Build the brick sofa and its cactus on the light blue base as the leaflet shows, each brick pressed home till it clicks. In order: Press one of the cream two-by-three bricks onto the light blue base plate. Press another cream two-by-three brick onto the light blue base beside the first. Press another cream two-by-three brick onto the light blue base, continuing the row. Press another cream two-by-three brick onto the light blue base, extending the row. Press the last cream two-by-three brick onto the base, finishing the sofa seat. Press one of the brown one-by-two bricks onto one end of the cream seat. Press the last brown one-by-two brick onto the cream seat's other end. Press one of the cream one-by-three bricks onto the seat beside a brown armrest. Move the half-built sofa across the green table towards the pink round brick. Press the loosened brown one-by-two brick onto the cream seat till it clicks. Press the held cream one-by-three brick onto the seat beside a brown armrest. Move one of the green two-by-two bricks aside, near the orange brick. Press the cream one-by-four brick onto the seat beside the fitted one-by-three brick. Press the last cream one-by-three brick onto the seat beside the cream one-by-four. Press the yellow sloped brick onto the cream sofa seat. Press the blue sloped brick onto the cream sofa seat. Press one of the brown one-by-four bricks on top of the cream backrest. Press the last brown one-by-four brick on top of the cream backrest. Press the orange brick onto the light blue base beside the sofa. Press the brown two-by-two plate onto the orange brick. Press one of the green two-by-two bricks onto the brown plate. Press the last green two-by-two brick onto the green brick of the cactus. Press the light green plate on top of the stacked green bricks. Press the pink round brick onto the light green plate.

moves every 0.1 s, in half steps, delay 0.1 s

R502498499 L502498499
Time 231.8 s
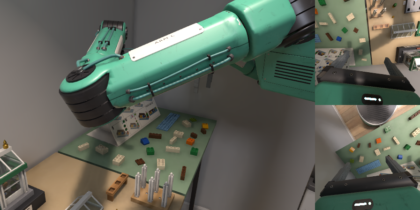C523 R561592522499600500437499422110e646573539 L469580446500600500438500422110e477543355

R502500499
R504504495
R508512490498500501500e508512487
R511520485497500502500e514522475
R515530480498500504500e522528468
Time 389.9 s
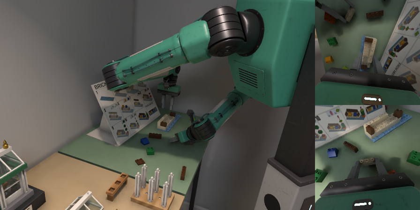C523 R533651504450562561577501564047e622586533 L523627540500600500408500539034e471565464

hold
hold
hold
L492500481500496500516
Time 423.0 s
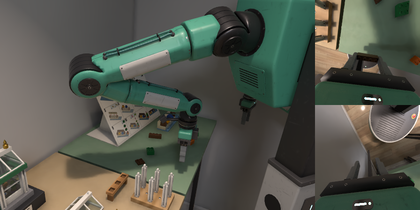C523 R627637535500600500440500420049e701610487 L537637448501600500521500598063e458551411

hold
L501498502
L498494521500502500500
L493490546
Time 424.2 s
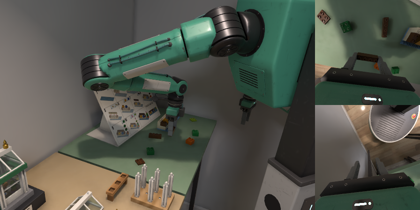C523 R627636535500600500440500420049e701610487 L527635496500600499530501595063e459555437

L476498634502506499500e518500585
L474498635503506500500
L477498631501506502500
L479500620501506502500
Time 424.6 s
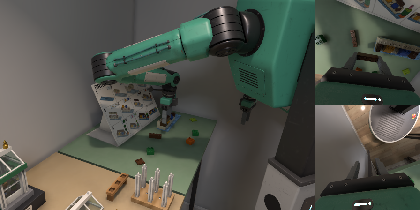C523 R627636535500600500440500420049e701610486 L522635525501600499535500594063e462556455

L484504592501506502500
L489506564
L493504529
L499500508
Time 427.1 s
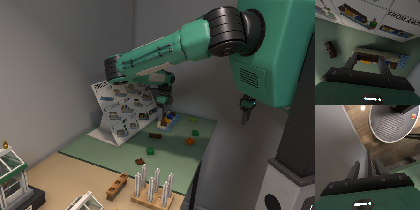C523 R627637535500600500440500420049e701610486 L518642544500600500538500593064e470560469

hold
hold
hold
hold
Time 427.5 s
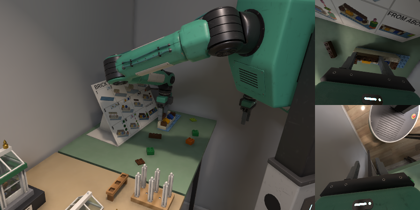C523 R627636535500600500439500420049e701610486 L519642544500600500538500593070e470560469

hold
L502498499
L502494499
L502478499
L500460493
L493452469500492500500
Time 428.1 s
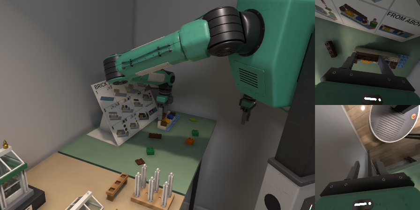C523 R627636535500600500440500420049e701610486 L518640544500600500538500593070e470560469

L485454437500484500464
L476478407500476500500
L471506389500470500500e463484409
L471536389500470500500e472490410
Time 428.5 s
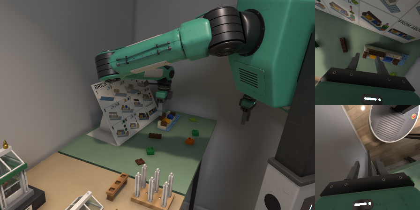C523 R627637535500600500440500420049e701610486 L516632533500600501528499596038e463556458

L475552405499476498500
L485552433497482500500
L492540457498488501500
L498522480
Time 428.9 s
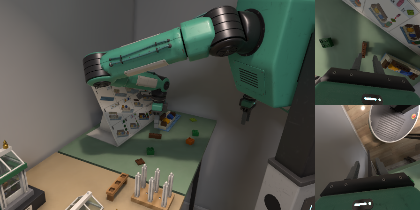C523 R627636535500600500439500420049e701610486 L510641513500600500510500600034e459555442

hold
hold
hold
L502510499
L502524499
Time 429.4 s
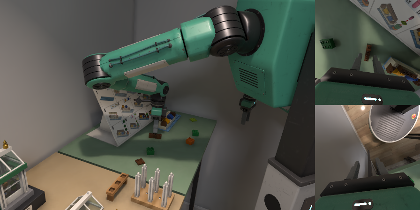C523 R627636535500600500440500420049e701610486 L510644510500600500508500600034e459555440

L502534499
L500532500
L500524500
L502516499
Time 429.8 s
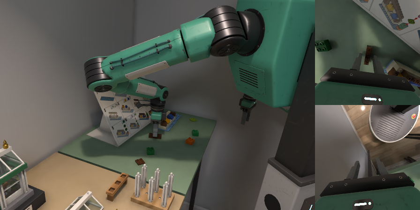C523 R627636535500600500440500420049e701610486 L509651510500600500508500600034e460558441

L503508498
hold
hold
L502498499500500500474
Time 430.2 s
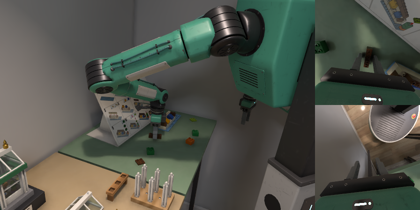C523 R627636535500600500440500420049e701610486 L510653510500600500508500600034e461559441

hold
hold
hold
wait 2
L502476499
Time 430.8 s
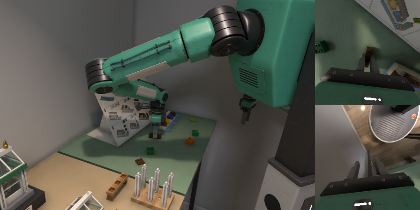C523 R627636535500600500440500420049e701610486 L510653510500600500508500600015e461559441

L501450502500498500500
L506416513500490500500
L512400531500476500500
L524422569500448500500
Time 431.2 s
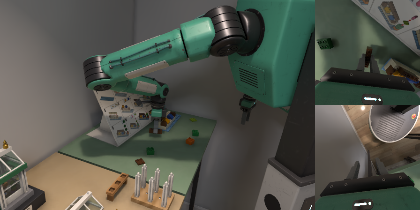C523 R627636535500600500440500420049e701610486 L510644511500600500505500600015e459556441

L535456607500422500500e530524591
L543482628500406500500
L541494630500404500500
L542500624500406500500
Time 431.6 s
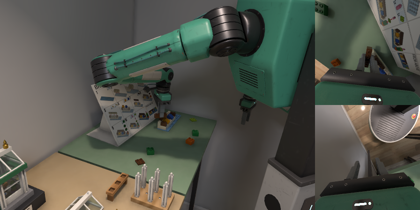C523 R627637535500600500440500420049e701610486 L516633531500600500456500590015e464559456

L540500616501412502500
L531504590503432500500
L521506561503452500500
L511506529503474500500
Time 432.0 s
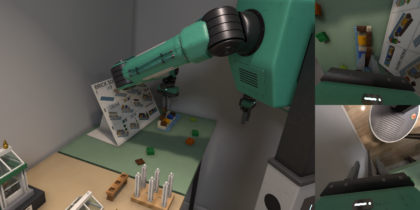C523 R627637535500600500440500420049e701610486 L524633555500600500412500548015e478567475

hold
hold
hold
L499498498
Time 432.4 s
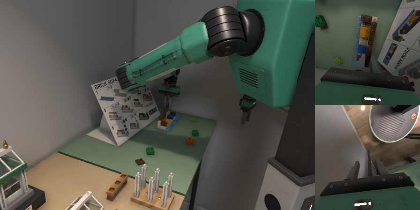C523 R627636535500600500440500420049e701610486 L525634559500600501407500538015e480568478

hold
hold
L497498500
hold
hold
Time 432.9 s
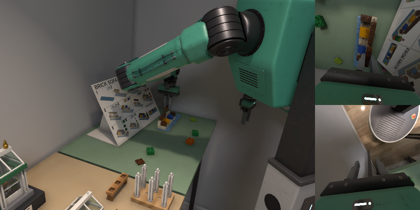C523 R627637535500600500440500420049e701610486 L525634559500600501407500538015e480568477

hold
L503510500
L504522502498500501500
L503528500
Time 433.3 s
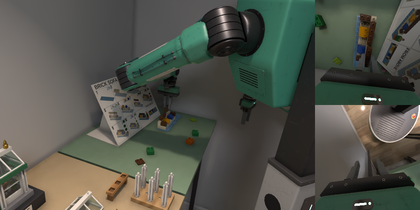C523 R627636535500600500440500420049e701610486 L525636559500600501407500538015e481569478

L499524496
L500520493
L498514494
hold
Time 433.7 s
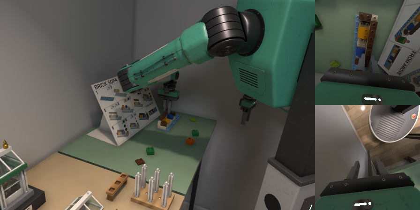C523 R627636535500600500440500420049e701610486 L524641559500600500407500538015e482571478

L497502500
L500504497
L504504495
L505504494
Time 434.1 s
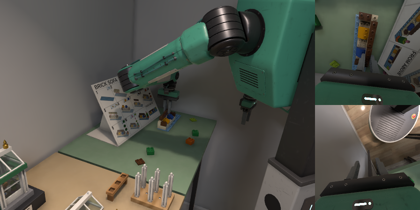C523 R627637535500600500440500420049e701610486 L524641559499600500407500538015e482571478

L505504497
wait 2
L502496499
L500492500
L500496500
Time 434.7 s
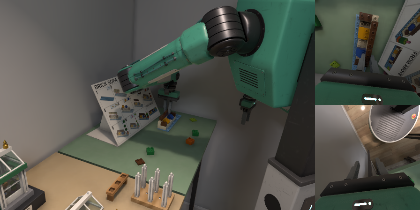C523 R627637535500600500440500420049e701610486 L525641559499600500407500538015e482571478

L499500498
hold
L499500498
L500500497
L505502497e500496503
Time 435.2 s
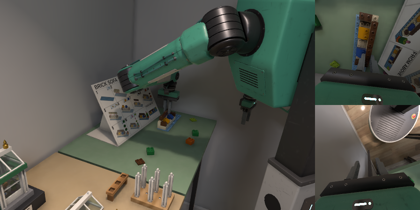C523 R627636535500600500440500420049e701610486 L525641559500600500407500538015e482571477

hold
hold
L504502495
hold
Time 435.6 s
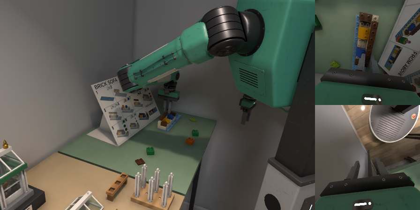C523 R627637535500600500440500420049e701610486 L525641559499600500407499538015e482570478

hold
L502496499
L500492500
L500496500
L499502498
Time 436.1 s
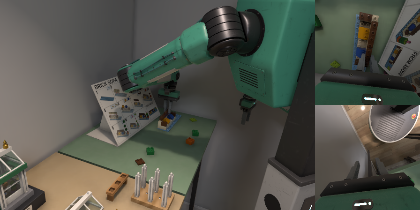C523 R627637535500600500440500420049e701610486 L525641559499600500407500538015e482570478

hold
L499500498
L502500496
L504502495
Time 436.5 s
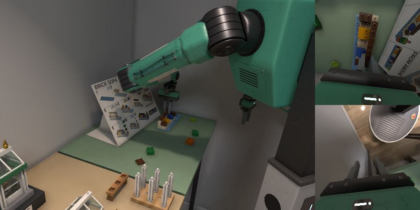C523 R627636535500600500440500420049e701610486 L525641559500600500407500538015e482570478

hold
L504502495
hold
hold
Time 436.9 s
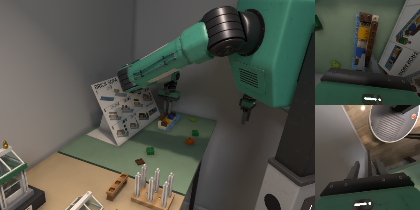C523 R627637535500600500440500420049e701610486 L525641558499600500407499538015e482570478

L500512497
L500520497
L500522497
hold
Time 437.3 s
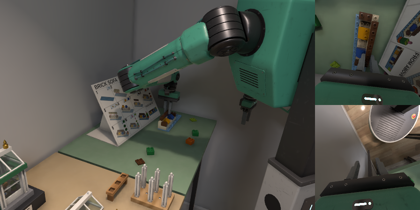C523 R627636535500600500440500420049e701610486 L525642558499600500407499538015e482571478

L500512497
L499504498
L499502498
hold
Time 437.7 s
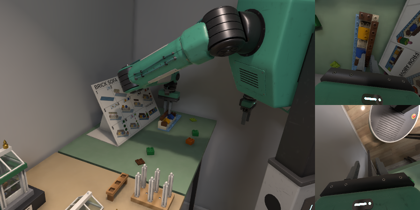C523 R627637535500600500440500420049e701610486 L525642558500600500407500538015e482571478

L500502497500500500500
hold
L500498497
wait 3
L502498499500500500510
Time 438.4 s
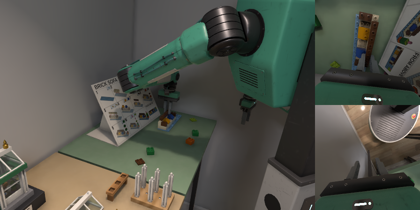C523 R627636535500600500440500420049e701610486 L525642558500600500407500538015e482571477

L502498499500500500507
hold
hold
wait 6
R480500489500488500500 L502476496
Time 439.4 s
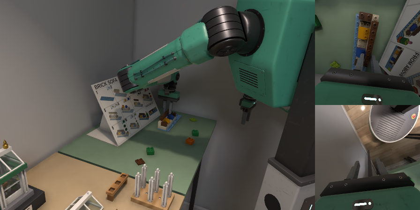C523 R627636535500600500440500420049e701610486 L525642558500600500407500538022e482571477

R454500479500472500500 L499454488500500500528
R419500464500452500500 L485460447
R394500452500438500500 L469482400
R379498445500428500500 L460496369
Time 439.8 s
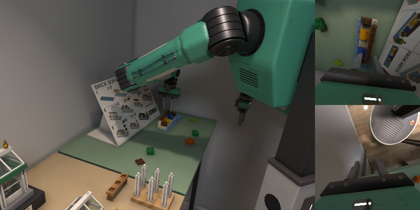C523 R618637532500600500456500410049e696611491 L524635555500600500407500538042e479569474

R373498444500424500500 L457498362
R373500444500424500500 L457500362500496500500
R375500446498424501500 L460500362499490498500e449462382
R373502444498422501500 L460500362497478500500
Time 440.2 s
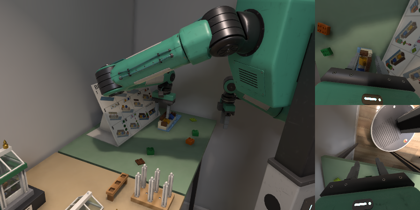C523 R592637520501600501508501400049e678612503 L516635527500600501407499537050e466565450

R373506444498422501500 L460500362497466500500
R379516445498426501500 L462500361500452500500
R388524451497432502500e399480516 L462500361500442500500
R415524462497448502500 L461500364497438500500
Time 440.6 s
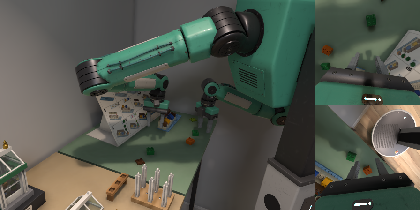C523 R565639509501600501559500419049e654609511 L507635499500600501401500514050e458555424

R446520474500466503500 L462504368497438500500
R475512488500482503500 L466520375500440500500
L470536387500446500500
L475540412500458500500
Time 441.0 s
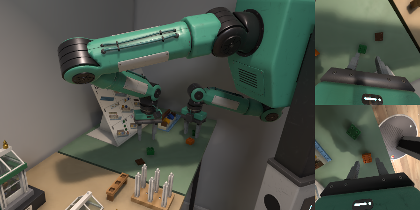C523 R552643503501600501579500439049e643607512 L499637471500600500405500470050e456537402

L484534443500472500500
L493518473
L498506490
hold
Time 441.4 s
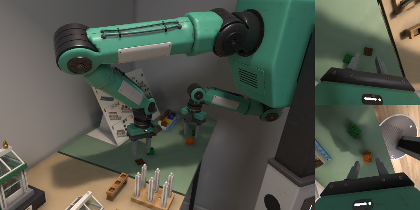C523 R552643503500600500580500440049e643607513 L495644458500600500414500450050e457530396

hold
L504498499
hold
hold
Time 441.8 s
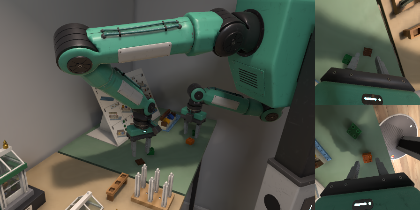C523 R552643503500600500580500440049e643607513 L495644457500600500413500450050e457530396

hold
R503498498
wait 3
R503512500501500502500
R502526499500500503500 L502498499500498500500
R502534499
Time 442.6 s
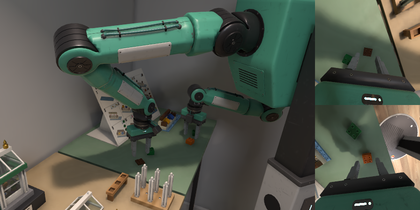C523 R552645503500600500580501440049e643607512 L495644457500600500413500450050e457530396

R503532500
R503526500
R502518499
R502506499501500502500
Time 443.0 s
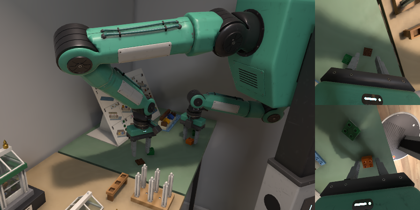C523 R552652503499600500580501439049e645608511 L495644457500600500414500449050e457530396

hold
hold
R503500498500500500471
hold
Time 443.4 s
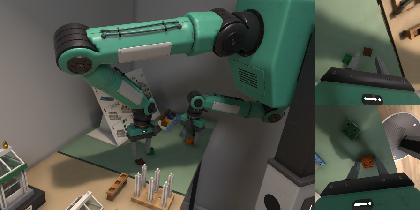C523 R552652503499600500580501439049e645608511 L495644457500600500414500449050e457530396

hold
hold
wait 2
R503476500
R501456509500504500500
